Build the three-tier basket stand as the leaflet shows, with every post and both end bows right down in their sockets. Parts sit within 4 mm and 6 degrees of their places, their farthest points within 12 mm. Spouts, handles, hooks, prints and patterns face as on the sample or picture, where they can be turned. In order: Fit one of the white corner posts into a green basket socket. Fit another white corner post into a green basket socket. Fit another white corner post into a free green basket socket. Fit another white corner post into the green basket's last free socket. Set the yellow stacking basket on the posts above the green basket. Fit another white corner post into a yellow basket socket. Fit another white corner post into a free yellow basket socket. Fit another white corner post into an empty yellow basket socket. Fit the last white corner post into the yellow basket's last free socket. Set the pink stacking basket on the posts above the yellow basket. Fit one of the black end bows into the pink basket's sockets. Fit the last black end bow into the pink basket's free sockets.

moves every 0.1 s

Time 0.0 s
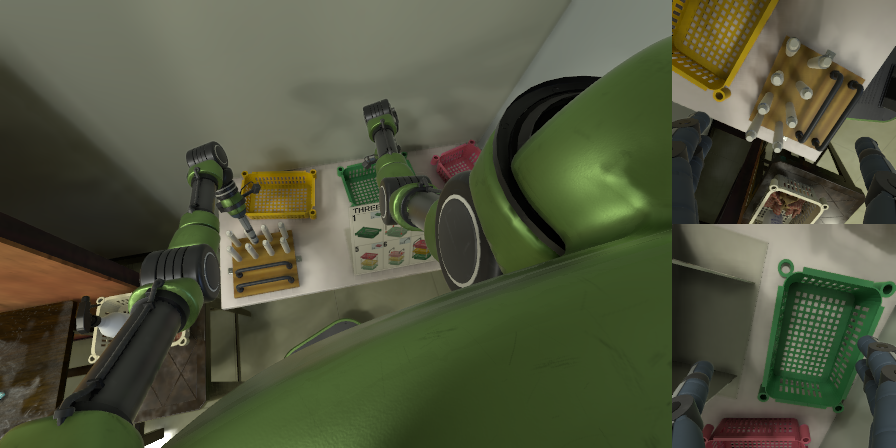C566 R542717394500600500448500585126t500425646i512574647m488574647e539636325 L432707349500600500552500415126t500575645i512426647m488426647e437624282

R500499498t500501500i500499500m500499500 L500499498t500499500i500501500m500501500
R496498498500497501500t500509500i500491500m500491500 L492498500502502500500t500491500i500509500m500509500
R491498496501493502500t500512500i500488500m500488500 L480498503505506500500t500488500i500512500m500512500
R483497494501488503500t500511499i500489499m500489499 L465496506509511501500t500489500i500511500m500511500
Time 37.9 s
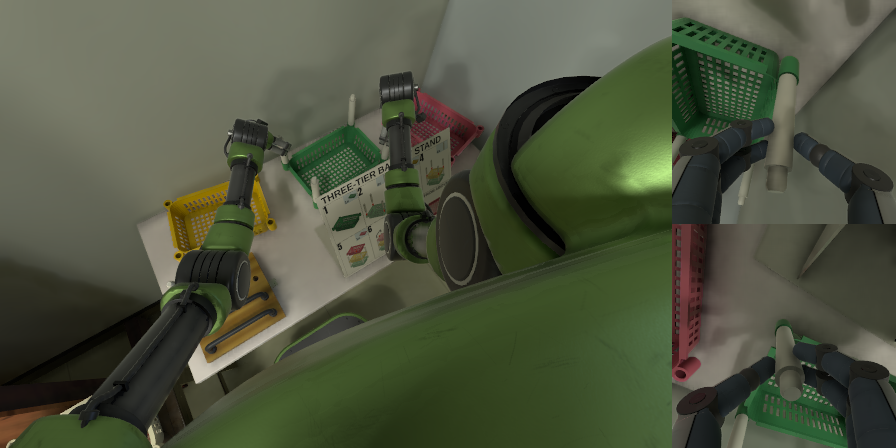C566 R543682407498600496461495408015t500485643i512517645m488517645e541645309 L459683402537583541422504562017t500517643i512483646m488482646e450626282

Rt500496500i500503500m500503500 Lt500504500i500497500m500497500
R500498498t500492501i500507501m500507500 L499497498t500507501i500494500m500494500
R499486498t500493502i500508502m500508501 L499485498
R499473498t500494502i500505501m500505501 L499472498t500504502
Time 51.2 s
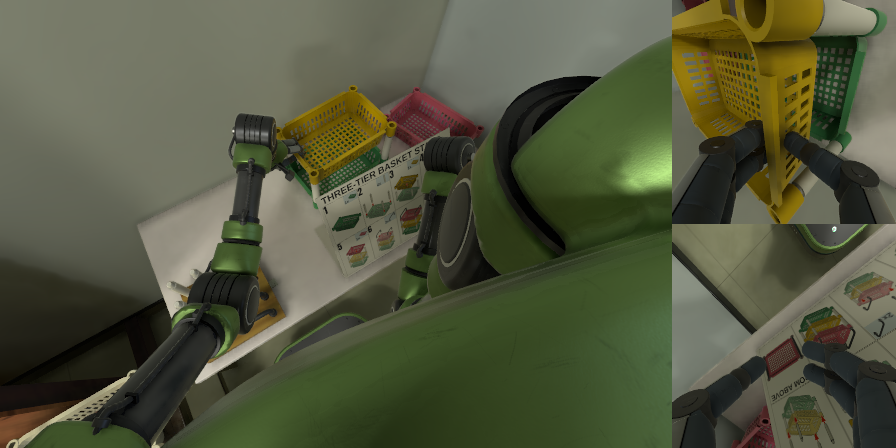C566 R577672342504600505400504506032t500475645i512525646m488525646e540652263 L474673383545570555435568466000t500508644i512494646m488493646e453633273

hold
hold
hold
L500501499500500500500t500487494i500515492m500515492
Lt500501500i500501500m500501500
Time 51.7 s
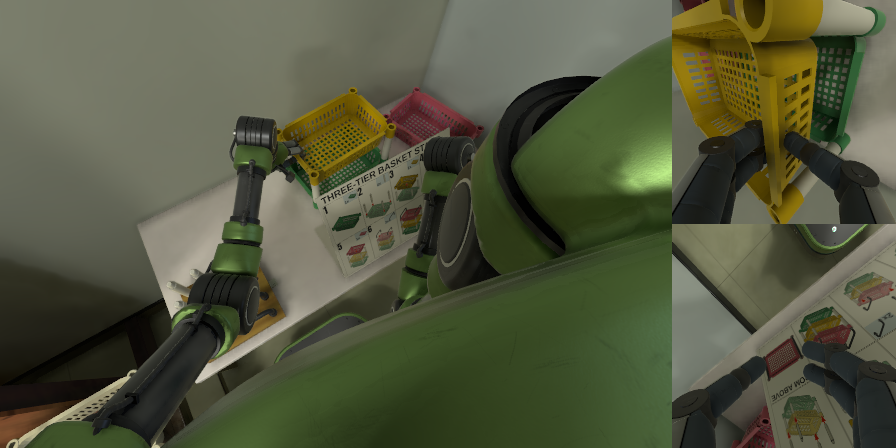C566 R577672342504600505400504506032t500475645i512525646m488525646e540652263 L474674383544570555435568466000t500508644i512493646m488493646e453633273

L500500499t500502500i500499500m500499500
Lt500503500i500498500m500498500
Lt500503500i500497499m500497499
Lt500509501i500490499m500490499
Lt500521502i500482500m500482500
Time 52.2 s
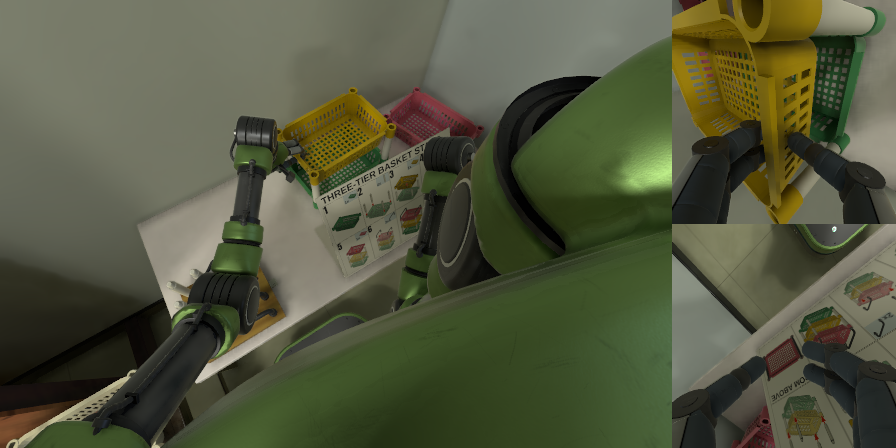C566 R577672342504600505400504506032t500475645i512525646m488525646e540652263 L474674383544570555435568466008t500514644i512488646m488488646e453633273

Lt500516501m500485500
Lt500508500
Lt500501500
Li500499500
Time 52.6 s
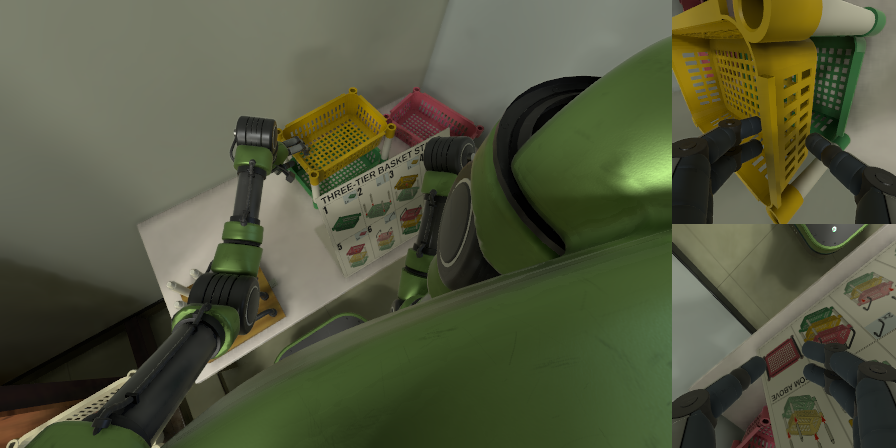C566 R577672342504600505400504506032t500475645i512525646m488525646e540651263 L474674383544570555435568466038t500528645i512473647m488473646e453633273

hold
R496496501500498500500
R489490506500493499500
R480483512501487497500
R471476517501482496500
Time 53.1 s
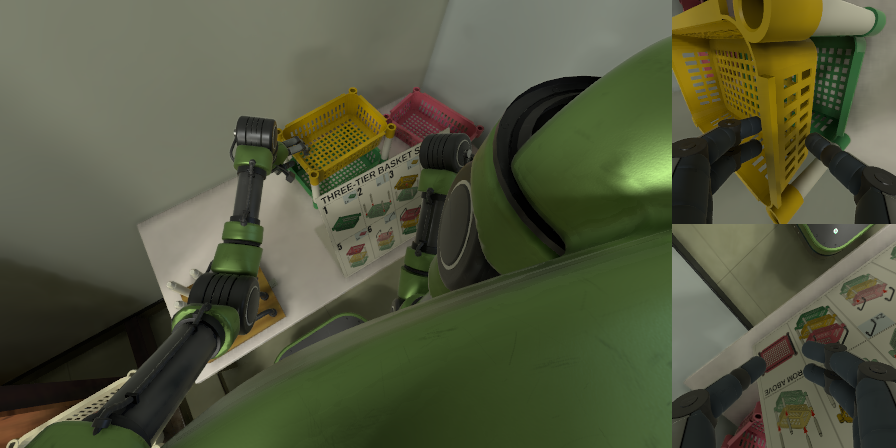C566 R574669344505600505400505499032t500475645i512525646m488525646e540652264 L474674383544570555435568466038t500528645i512473647m488473646e453633273

R465472520501479495500 L499498499
R461469521500478495500
R458470520500477495500
R456470518501477495500
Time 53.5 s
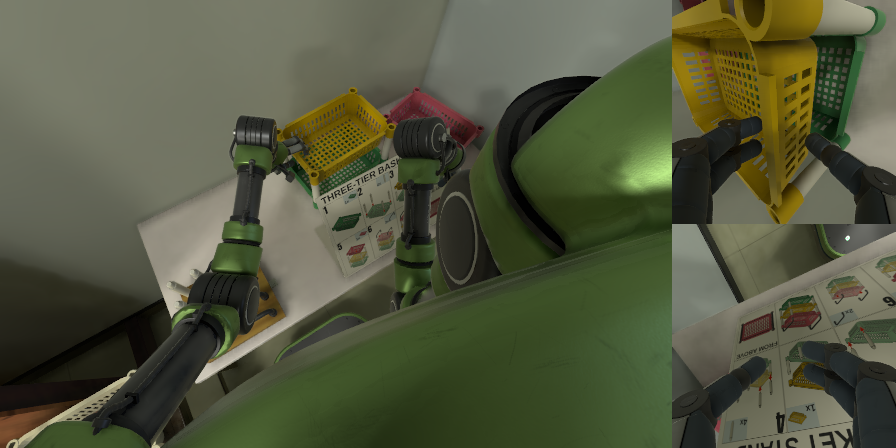C566 R561659352510599507404512473032t500475645i512525646m488525646e542652270 L474674383544570555435568466038t500528645i512473647m488473646e453633273

R454471516501476495500 L499492497
R452472513501476496500 L496479495
R449474511501476497500 L490467489501501502500
R447477508501477497500 L483460483502504505500
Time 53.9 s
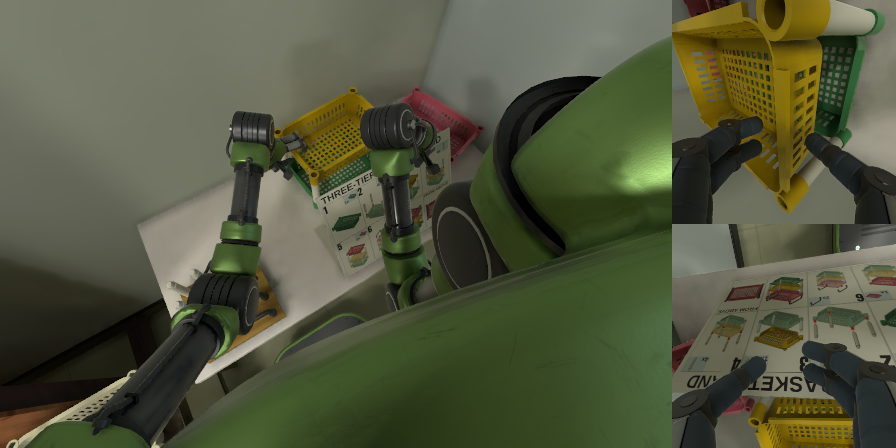C566 R545649357513598512417518447032t500475645i512525646m488525646e541652277 L473668382544570556435568466038t500528645i512473647m488473646e452633272

R444480505501477498500 L475463472502507510500
R441484502501476499500 L468471461502509514500
R439487498501476501500 L462482452502510516500
R437490495501476502500 L459492447501509515500
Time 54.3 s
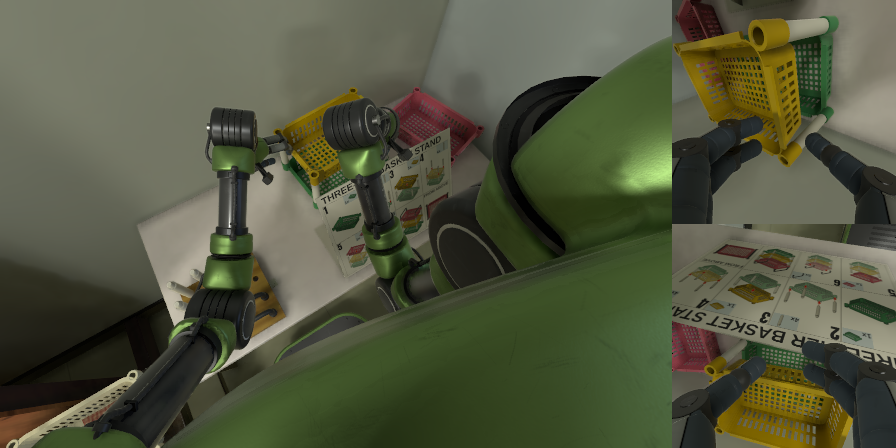C566 R524644359512598517436520426032t500475645i512525646m488525646e537652282 L462658371539575554423558474038t500528645i512473647m488473646e450638265

R437494491501476502500 L458500444499507514500
R436498489501476503500 L458505443498506513500
R437501486500476504500 L459508443497505512500
R437503483499476505500 L460510443496504512500
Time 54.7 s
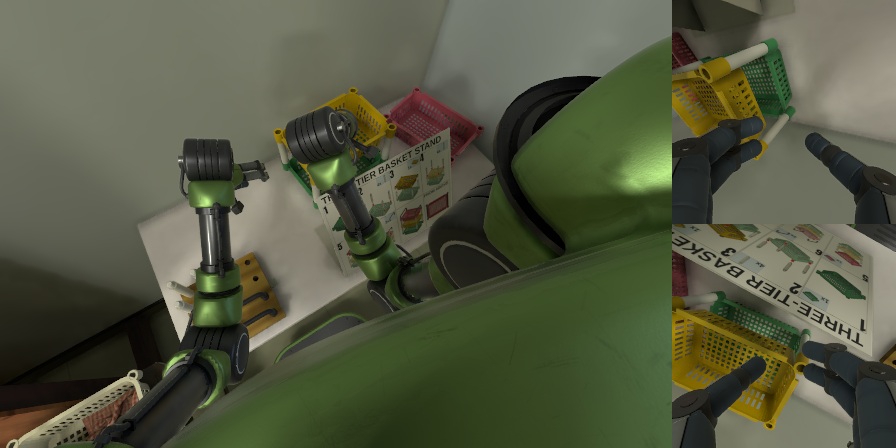C566 R502642356504598520459520411032t500475645i512525646m488525646e534651284 L448658352531581550413545481038t500528645i512473647m488473646e448646251

R438506480498477505500 L461511443495503511500
R438508477498477505500 L462512443494502511500
R438510475498477506500 L463512442493502510500
R439511473497477507500 L464513442492501510500
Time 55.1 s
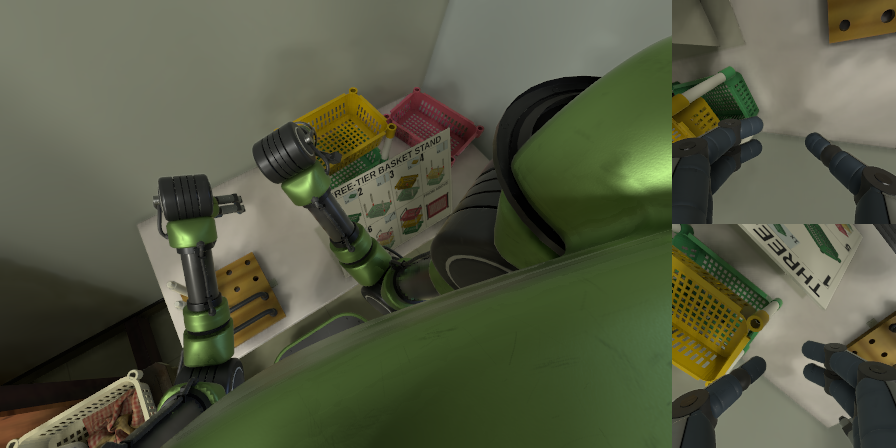C566 R480645349494598517485516402032t500475645i512525646m488525646e531651283 L434663332521587544407532481038t500528645i512473647m488473646e446650236

R440514472496477507500 L466513441492500509500
R441515470495477507500 L467513441491499508500
R442517469495477507500 L468513441490499508500
R443518467494477507500 L469514441489499508500
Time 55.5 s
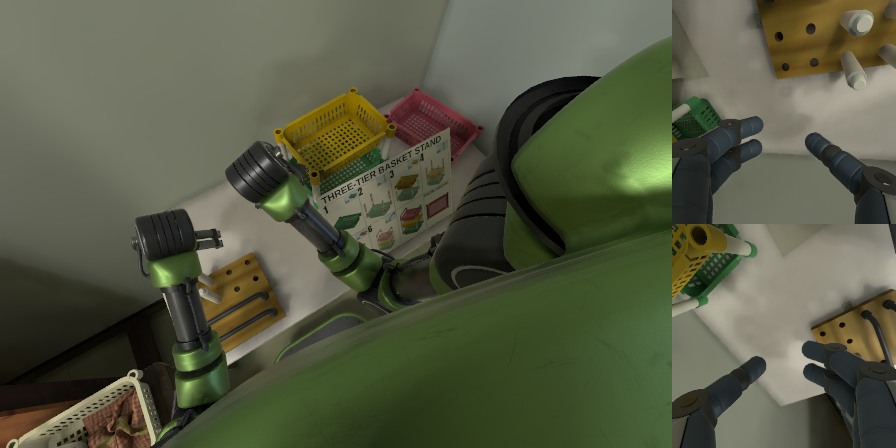C565 R459650339483598509511511401032t500475645i512525646m488525646e528651283 L421667311512593534405520478038t500528645i512473647m488473646e447652221

R445519467493478507500 L471514440489499508500
R446520466493478507500 L472515439489499507500
R448522465492478507500 L474516438488499507500
R450524465492478507500 L476517438488499506500
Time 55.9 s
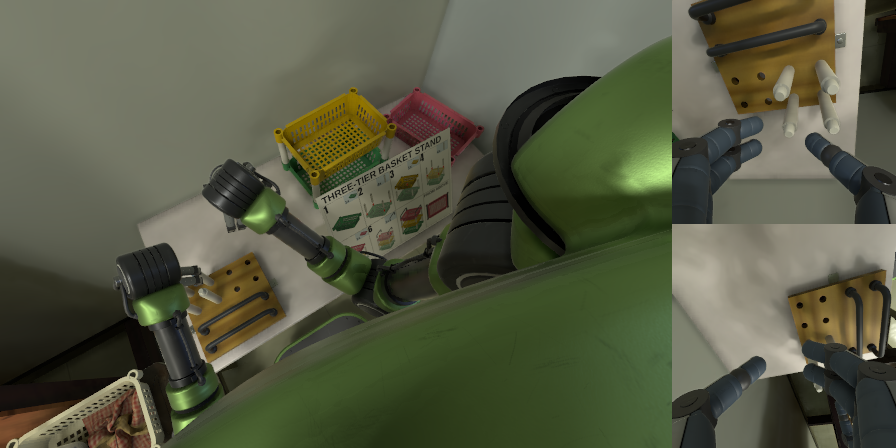C565 R439657327475597495537505407032t500475645i512525646m488525646e525650283 L411673290504597522404509475038t500528645i512473647m488473646e451652208

R453525466491479508500 L478518438488498506500
R456525466491479509500 L480519438488498506500
R460527468490480510500 L483519438487498505500
R464528471489481510500 L486519439487499505500
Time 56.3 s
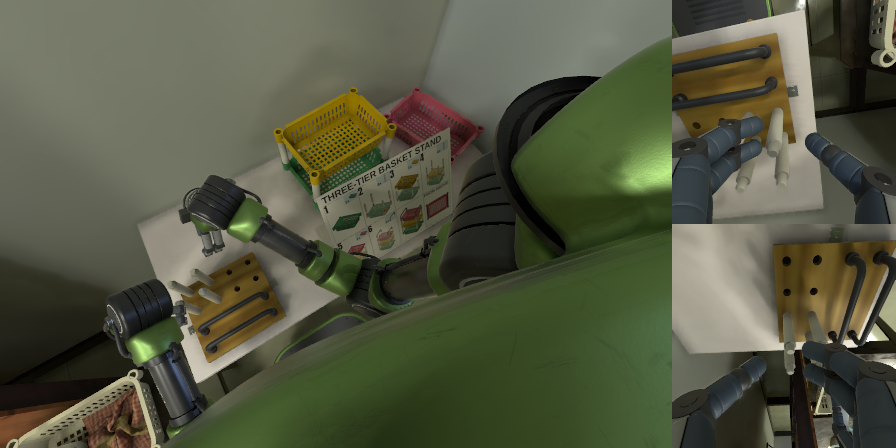C565 R423666315470593478559500420032t500475645i512525646m488525646e522650283 L403680268497600508404499473038t500528645i512473647m488473646e459649195

R468529475489482511500 L489517446489499504500
R473530479489483512500 L492514457491499504500
R479527483490485511500 L495509471
R485522489492489509500 L498504485497500502500
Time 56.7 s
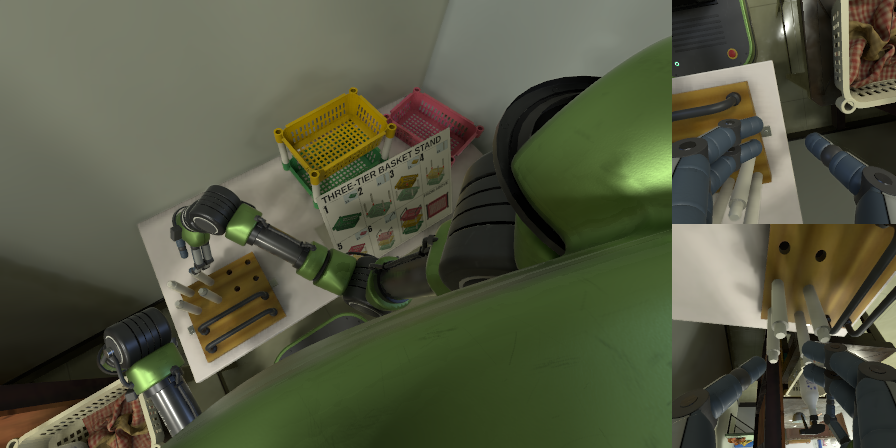C565 R412676306466585460575499434032t500475645i512525646m488525646e521649284 L399685252493600496404492472038t500528645i512473647m488473646e467646189

R491514494494493506500
hold
R500502499
hold
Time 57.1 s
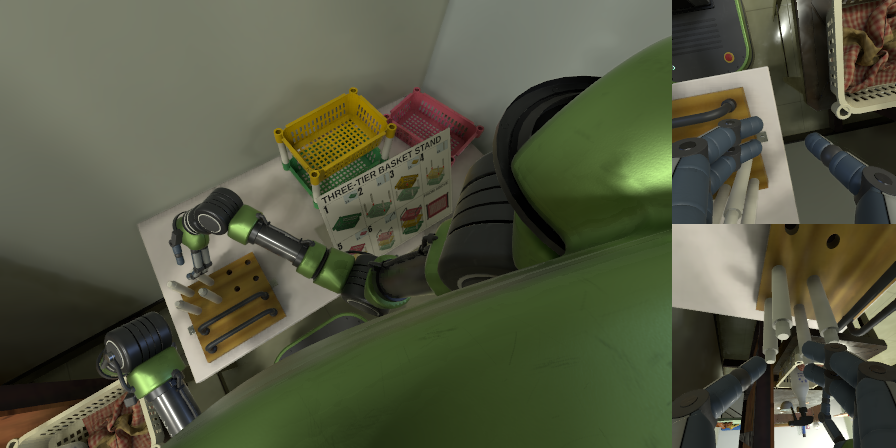C565 R409680304465581453579500439032t500475645i512525646m488525646e520649285 L399685250492600495404491473038t500528645i512473647m488473646e468645188

hold
hold
hold
R502499500 L501500501
hold
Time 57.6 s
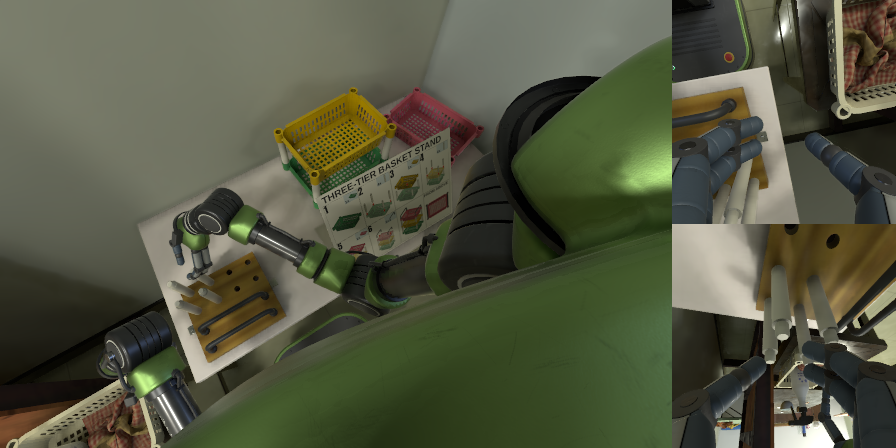C565 R409680304465581453579500439032t500475645i512525646m488525646e521649285 L399685251492600495404491473038t500528645i512473647m488473646e468645188

hold
hold
R501511500 Lt500498500i500503500m500503500
R501523500 Lt500493498i500506498m500505499
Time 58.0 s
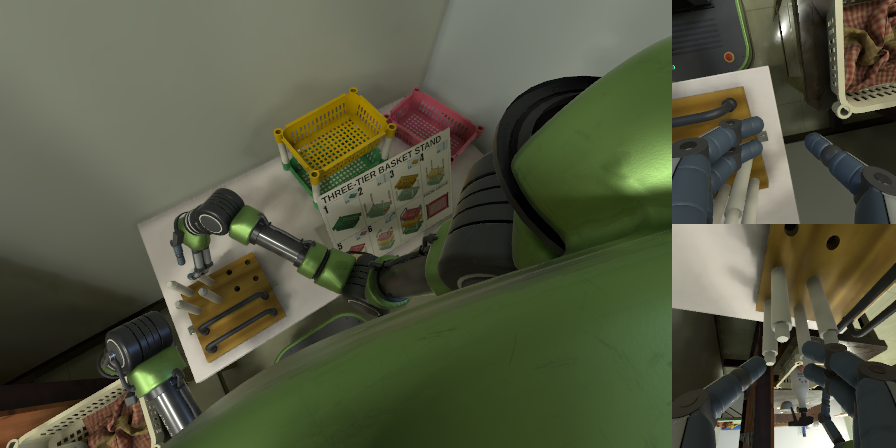C565 R409681305465581453579500439032t500475645i512525646m488525646e521649285 L399686251492600495404491473035t500527645i512474647m488474646e468645188

R501533500500500501500 Lt500498500i500502500m500502500
R501534500t500504500i500496500m500496500 Lt500491498i500507499m500506499
R501531500t500512500i500489500m500488500 Lt500502501i500499501m500499501
R501527500i500489500m500488500 L502499501500501500500
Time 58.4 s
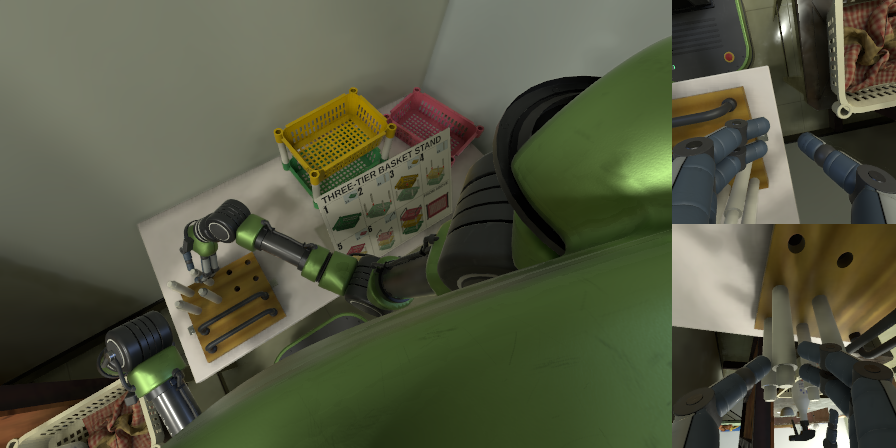C565 R409693305464581453579500439019t500482645i512518647m488518647e522649284 L399686251492600495404491473028t500522644i512478646m488477646e468645188

R501518500t500503499i500498499m500497499 L504497507500504499500
R501511500t500512494i500491496m500490496 L506494516501509498500
R501506499t500524487i500483492m500481491 L509491527502515498500
R501502499t500530482i500477490m500475488 L511488534502520498500
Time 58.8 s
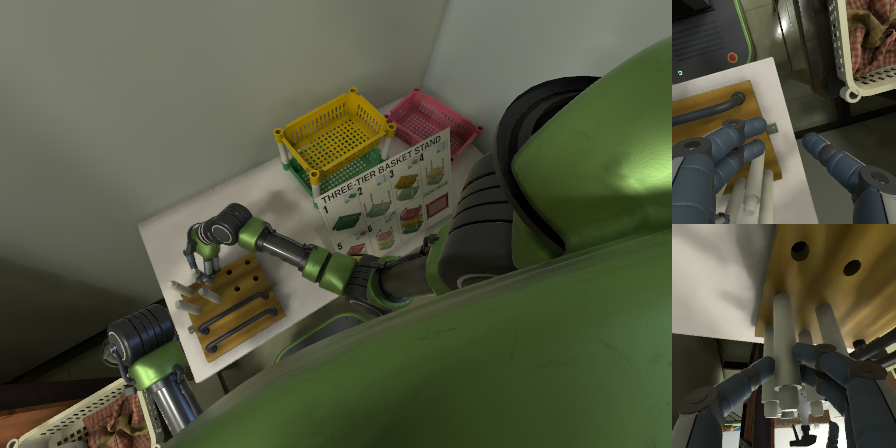C565 R409696305464581453579501439013t500486643i512515645m488516646e522649284 L401684257494600497401493484032t500526645i512476647m488476647e465646189

R501493499t500528483 L514487539502522497500
R502481501t500527485 L515487540502523497500
R505465509499502502500t500524487i500479491m500476489 L516488540502523497500
R510455519498504503500t500519491i500483493m500481492 L517489540502524498500
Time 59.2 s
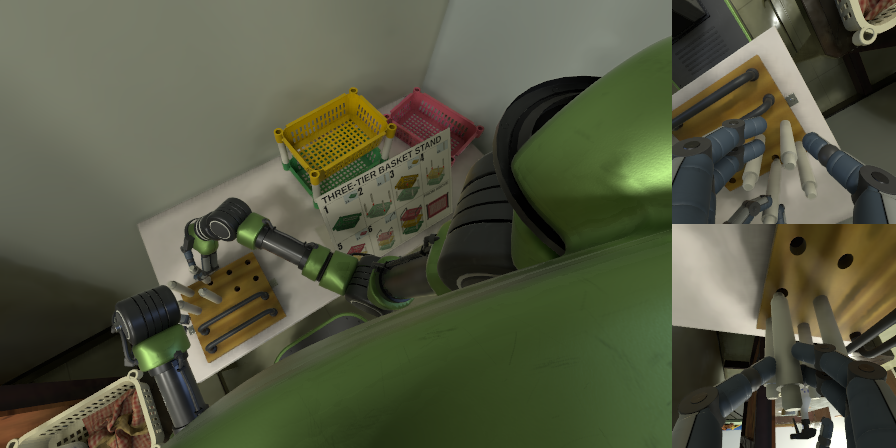C565 R410689306463580453579501438012t500486643i512515645m488516646e522649284 L406679271496600500401496512033t500526645i512476647m488476647e459648192

R517452530497506505500t500518492i500484494m500482493 L517491539502524498500
R522453539497506505500 L518495537501523498500
R526456545497507505500t500521490i500482493m500479491 L517499535500523498500
R528460549497506504500t500524487i500480491m500477489 L516503532499523498500
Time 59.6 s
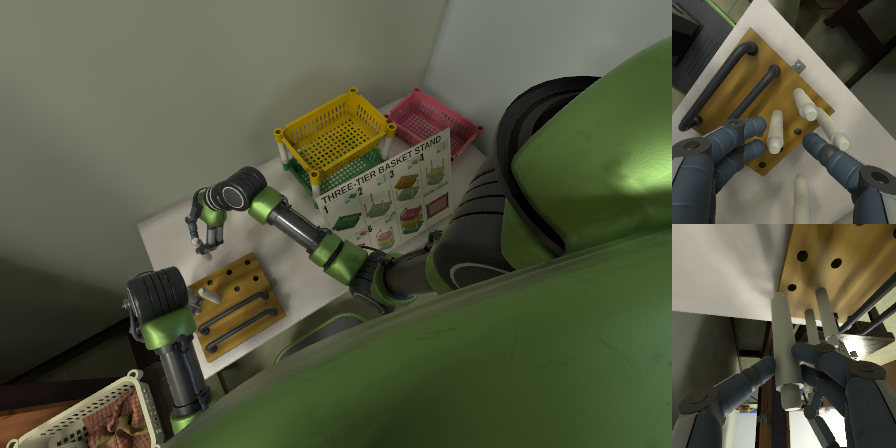C565 R417673320454576454573503432013t500486643i512515645m488516646e525650286 L412678284499600501408499539033t500526645i512476647m488476647e454650198

R529464550498507503500t500527485i500477489m500474487 L513506526499522499500
R530467550499507503500t500524488i500480491m500477489 L510508519500519499500
R530470547500507503500t500526486i500477490m500474488 L507508511500514499500
R529474543500506502500t500522489i500481492m500478490 L504506506500510499500
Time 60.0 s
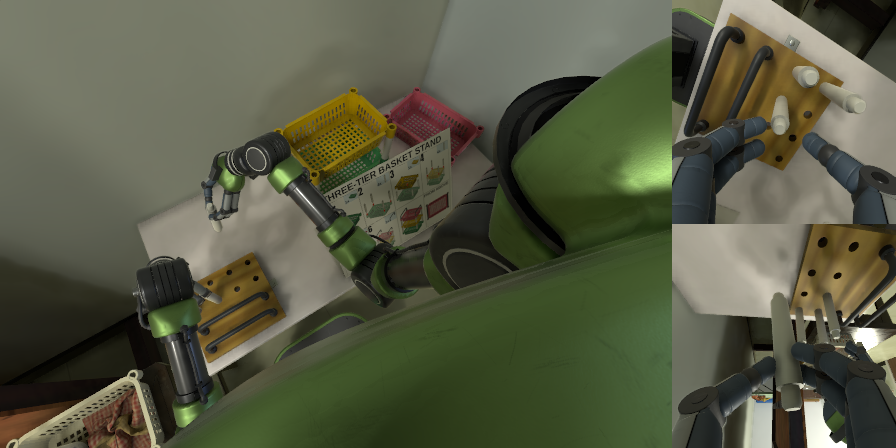C565 R427662337448573457567505426012t500486643i512515645m488516646e526649290 L415681291500600500419500558033t500526645i512476647m488476647e453651201

R524479535501505501500t500518492i500485494m500482492 L502503502
R518485526500504501500
R511491514
R505496506
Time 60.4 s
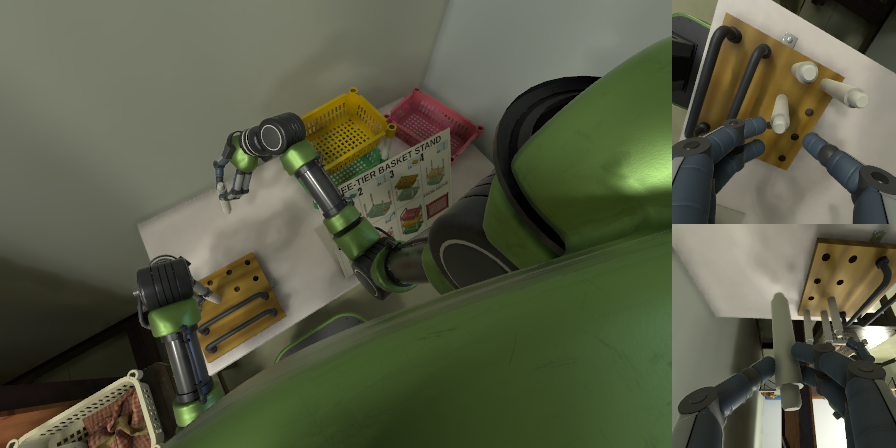C566 R433657346445573459564505423013t500486643i512515645m488516646e526649293 L415681291501600500421501561033t500526645i512476647m488476647e453651201

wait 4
R500499499
hold
hold
R507494509501503500500 L501510499
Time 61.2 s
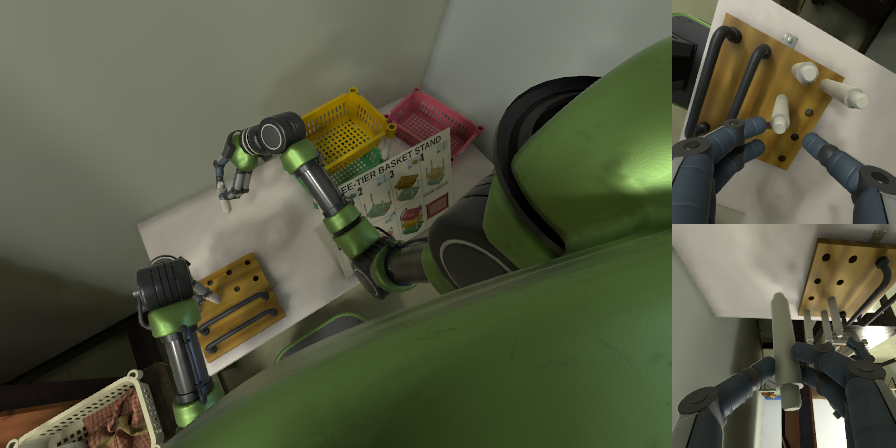C565 R433657346445573459564505423013t500486643i512515645m488516646e526649294 L415681291501600500421501561033t500526645i512476647m488476647e453651201

R514489520501505499500 L501521499
R523483534501509499500 L502529498
R528479543500511499500 L502530499t500496500i500504500m500504500
R533477548500513499500 L501528499500501501500t500489500i500512500m500512500
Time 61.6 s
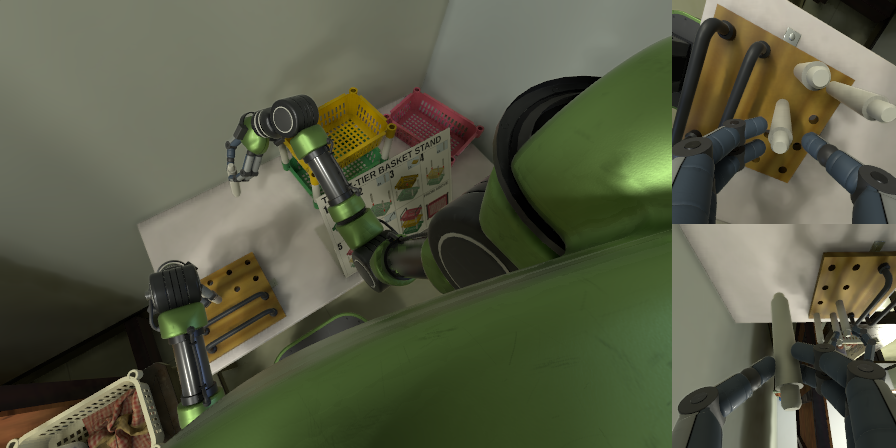C565 R441651359442574466555505417013t500486643i512515645m488516646e527648297 L416691291501600500421501561029t500523645i512478647m488477647e453650199

R535476549501513499500 L501525500t500489500i500512500m500512500
R537476549501513499500 L500517499t500497499i500503499m500503499
R538477548501514499500 L501510499t500487494i500511495m500511495
R539478548501514499500 Lt500475487i500519491m500519491
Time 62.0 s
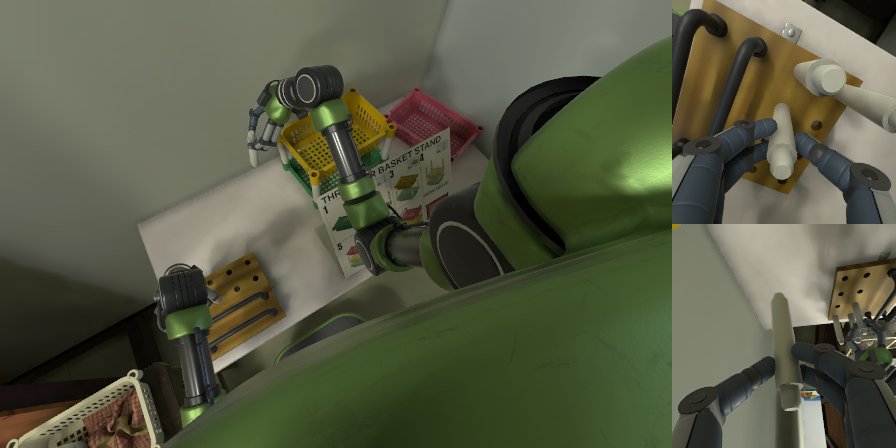C565 R453643376438574476541505409013t500486643i512515645m488516646e527646305 L416697291500600500421500562013t500516644i512486645m488485645e453650198

R540479547501514499500t500518493m500481492 L500501499t500470482i500525488m500524488
R541481547500514498500 L500492499t500471484i500524489m500524489
R541482547500514498500 L501481500t500473485
R542484547500514498500 L506467507500501501500
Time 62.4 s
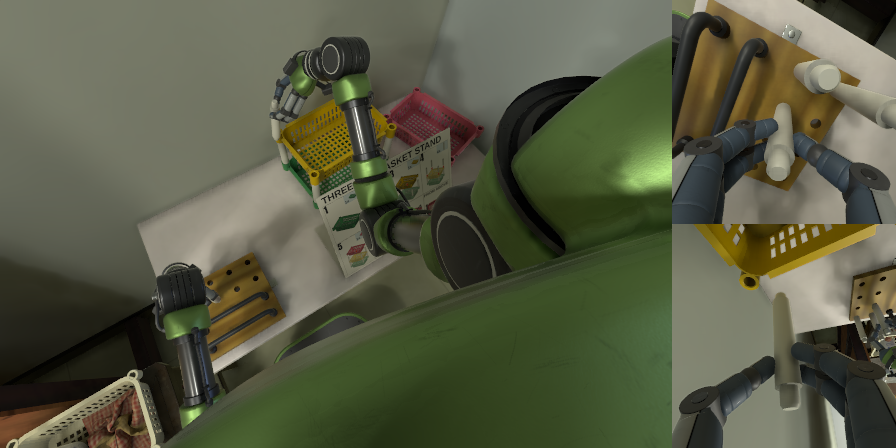C566 R468637393436576487525505403013t500486644i512515645m488516646e529643313 L416693291500600500421500562011t500514643i512486645m488485645e454650198

R543486546500514499500 L512459515498502503500
R545488546500515498500 L521456527498503504500
R545490546500515498500 L527458535498504504500
R546492545500515498500 L533461541499504502500
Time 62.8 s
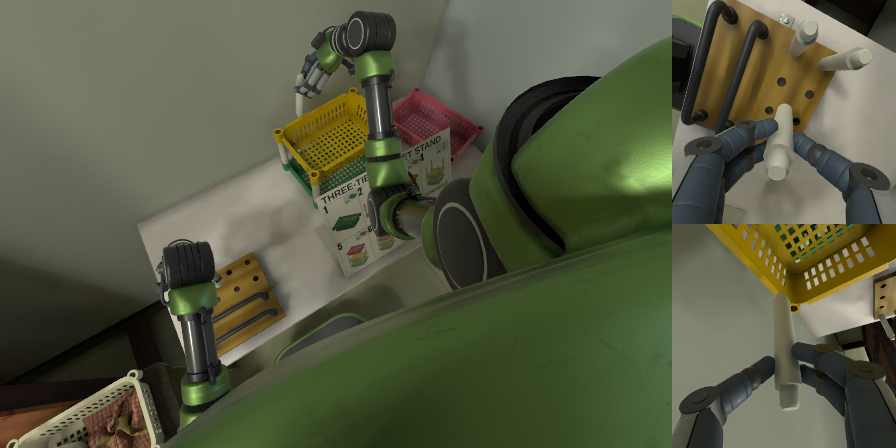C566 R483633410436577498508504400013t500486644i512515645m488516646e533639322 L423679301495600498424498565011t500514643i512486645m488485645e449652208

R546495545500515498500t500518492 L535464542499504501500
R547497544499516498500 L537467543500504500500
R547499544499517498500 L538469542500504500500
R547502543499517498500t500520491i500483493m500480491 L539469542501504500500
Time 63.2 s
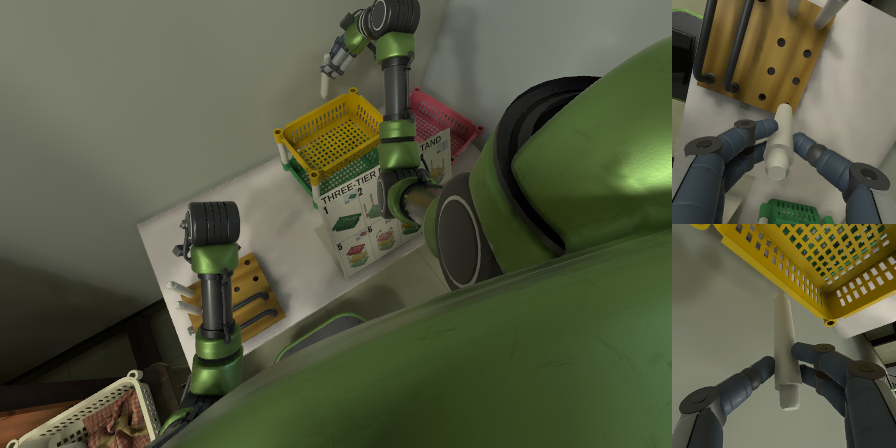C566 R500632426438578509489502401013t500486644i512515645m488516646e537634329 L436667316494600497427498568011t500514643i512486645m488485645e448652226

R546506542499518497500 L540470542502504499500
R542514538498518497500t500523489i500481491m500477489 L541470541502504499500
R537519533498518497500t500525487i500478490m500475488 L541471541502504498500
R527520524498516498500t500527485i500477489m500474487 L541471540502504498500
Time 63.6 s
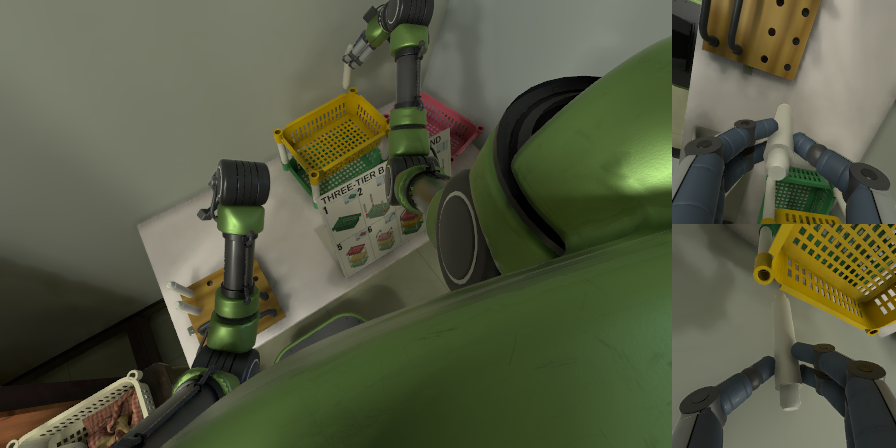C566 R514638440443580519468500405012t500486644i512515645m488516646e541630334 L450657331495600499430497572011t500514643i512486645m488485645e452648243

R517517515499512498500 L541471540502504498500
R508510506500507499500 L542472539502504498500
R502504501t500521489i500481491m500478489 L543472539502504498500
Rt500517492i500484493m500481491 L544473539502504498500
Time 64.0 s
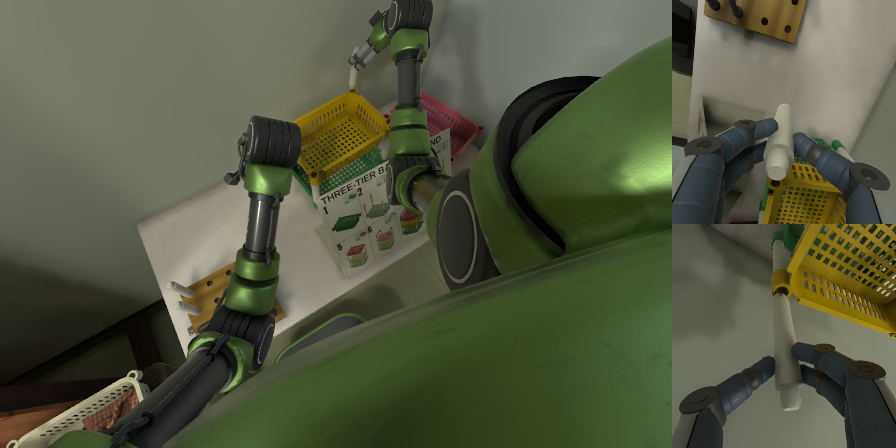C566 R518642443446581523460500408012t500486644i512515645m488516646e542630334 L465648345497600501434497575011t500514643i512486645m488485645e459641259

L544474540501504498500
L545479540500505498500
L544484539500505498500
L538493533499505498500
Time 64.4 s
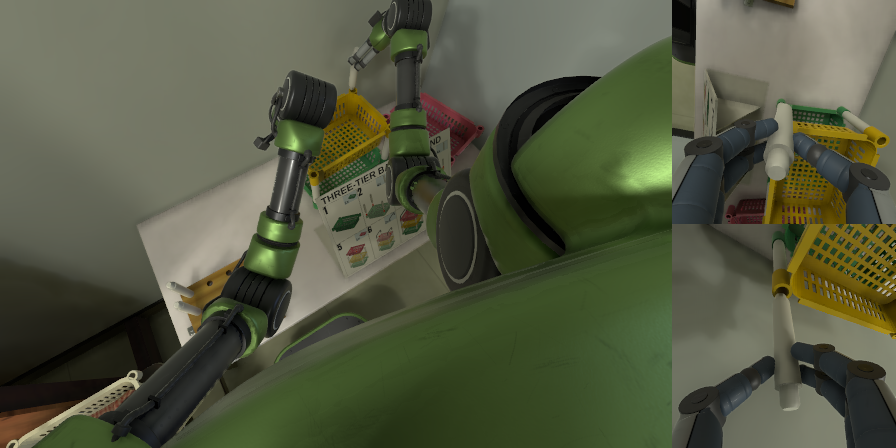C566 R517642443446581524460500408013t500485644i512515645m488516646e541630334 L481641359499600501438499579011t500514643i512486645m488485645e467630273

L529500526499505499500
L517503515
L507502506
hold
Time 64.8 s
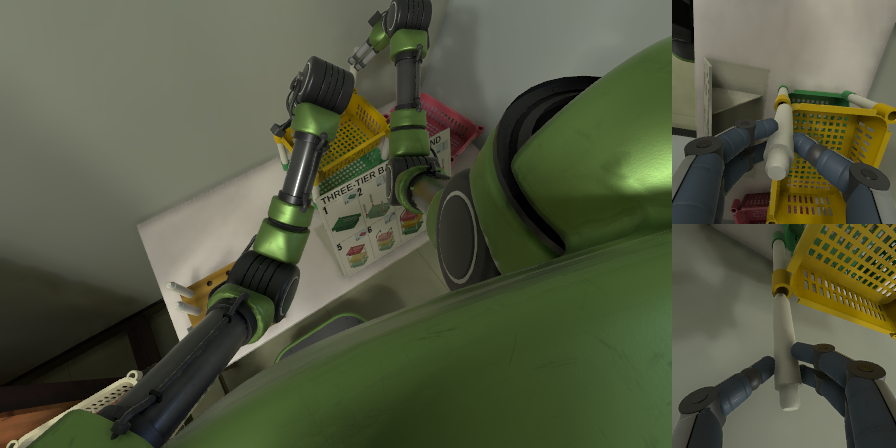C566 R517642443446581524460500408013t500485644i512515645m488516646e541630333 L487642365499600500441500581011t500514643i512486645m488485645e471625278

L499499498501500499500
hold
Li500524488m500525488
L500499499
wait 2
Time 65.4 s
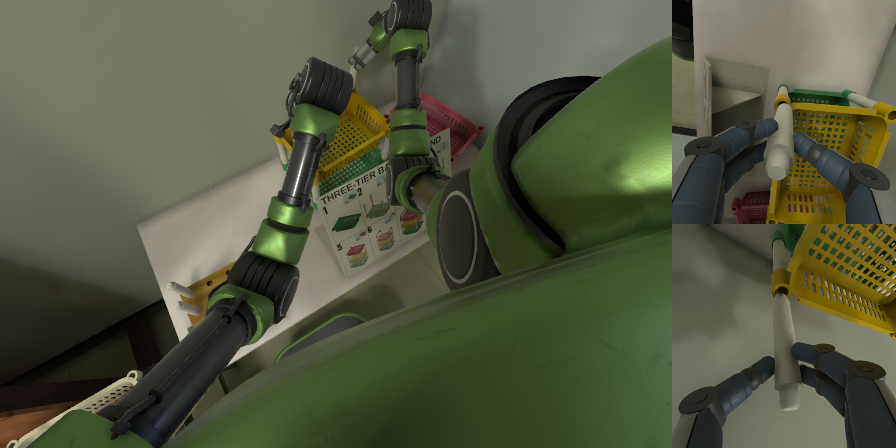C566 R517642443446581523460500408013t500485644i512515645m488516646e541630334 L487642365500600500441500581011t500514643i512486645m488486645e471625278

R499498498
hold
hold
R500498498
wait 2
R500498498498501498500 L499500498499500499500
R499497499497501497500 L499500499498500498500
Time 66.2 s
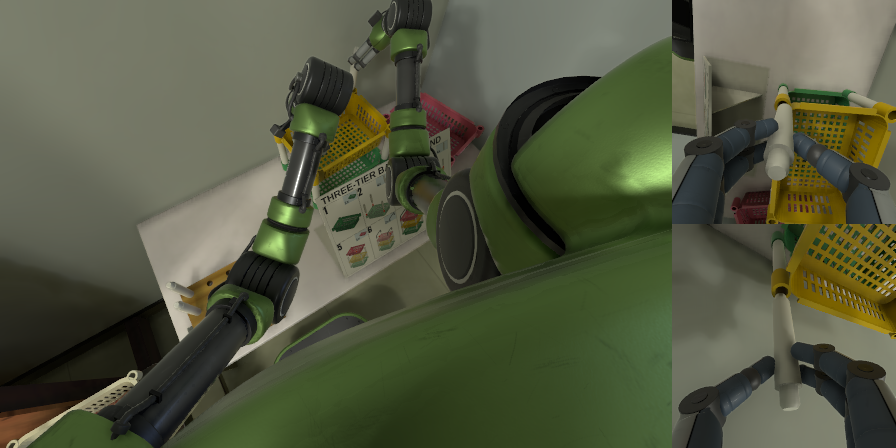C566 R517641442446581523460500408013t500485644i512515645m488516646e541630334 L487642365500600500441500581011t500514643i512486645m488486645e471625278

R498496499497500496500 L499501499497500498500
R499497499497500496500 L499501499497500498500
R499501499 L499504499
R500506499 L499508498
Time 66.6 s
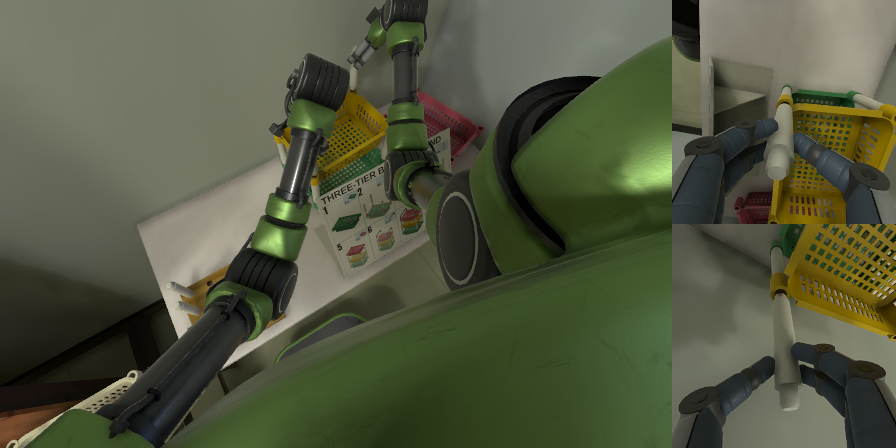C566 R517641443450584520460498408013t500485644i512515645m488516646e540628336 L487643365503600496441504581011t500514643i512486645m488486645e470624279

R500510499 L500511498
R500512498 L500512498
R499512499 L500513498t500474486
R498516499t500521491i500482492m500479490 L499516498
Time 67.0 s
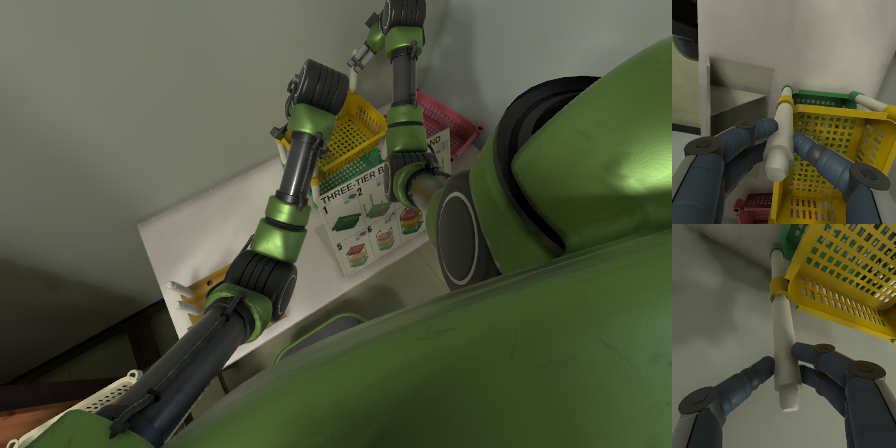C565 R517644443450584521460499409013t500485644i512515645m488516645e540629336 L487645366503600497441504581011t500514643i512486645m488485645e470625279

R497518501t500524489i500480491m500476489 L499518499
R497519500t500526486i500477489m500474487 L499519500
R498517500 L500516500t500473485i500523489m500524489
hold
